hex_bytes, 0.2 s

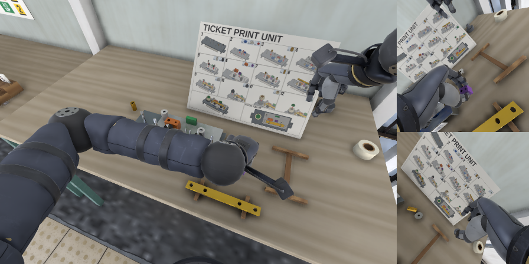R 279 321 351, 0 100 0, 9 0 100, 24, tips 15 20 124, 15 74 126, 7 44 74, -10 40 66, -21 39 60. L 116 460 260, 6 99 9, -52 10 -85, 13, tips 15 -32 124, 24 -59 125, 6 -60 125, -10 -42 57, -22 -42 51. Base. Head 0 50. Camera 1374, -1 77 64, 100 1 0

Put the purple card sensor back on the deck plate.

800800800800800800C0E8008008008008008008008008008008008008008008007777BD6367FF7FA7C8FEA800800800800800800800800800800800800800800800800800800800800
